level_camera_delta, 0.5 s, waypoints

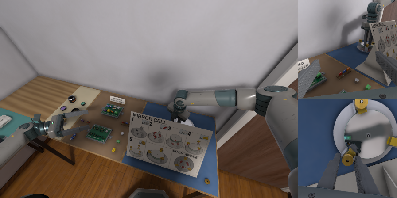R 175 732 435, 1 100 0, 72 -1 -70, 32. L -354 598 387, 91 16 39, 41 -22 -88, 128. Base. Camera 1569, 0 74 67, 100 0 0

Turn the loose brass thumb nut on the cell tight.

R500500500499370500500 L500500500500500500500 B500500500
